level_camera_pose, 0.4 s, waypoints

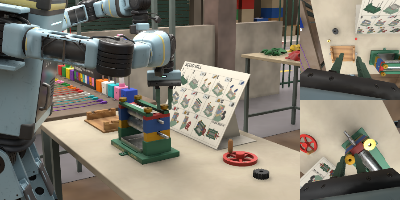R 42 362 1456, 0 100 0, -100 0 -3, 27. L -42 225 1882, 0 100 0, 28 0 -96, 38. Base. Camera 544, 0 23 97, 100 2 0
R510590614500600500400500497027 L489556721500600500528500404038 B500500500

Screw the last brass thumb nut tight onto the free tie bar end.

R511590614501600500400501497039
